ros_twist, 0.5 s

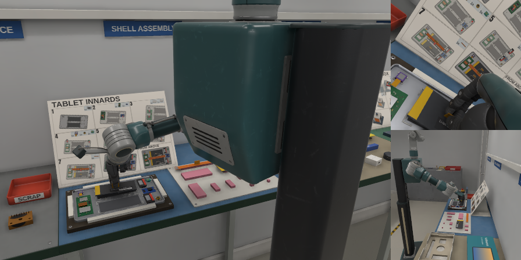R 525 70 41, 7 -2 -100, 95 -31 7, 0, tips 15 40 124, 23 53 126, 7 52 125, -10 42 56, -22 42 51. Base. Camera -290 382 530, 74 -57 -35, -61 -79 0

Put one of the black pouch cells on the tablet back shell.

twist: {linear: {x: 0.001, y: 0.001, z: -0.017}, angular: {x: -0.03, y: -0.01, z: 0.12}}
gripper: {position: 0.000}
thumb: {thumb_x: 0.000, thumb_y: 0.000, thumb_z: 0.000}
index: {index_x: 0.000, index_y: 0.000, index_z: 0.000}
middle: {middle_x: 0.000, middle_y: 0.000, middle_z: 0.000}
ring: {ring_x: 0.000, ring_y: 0.000, ring_z: 0.000}
little: {little_x: 0.000, little_y: 0.000, little_z: 0.000}
cmd_vel: {linear: {x: 0.000, y: 0.000}, angular: {z: 0.000}}
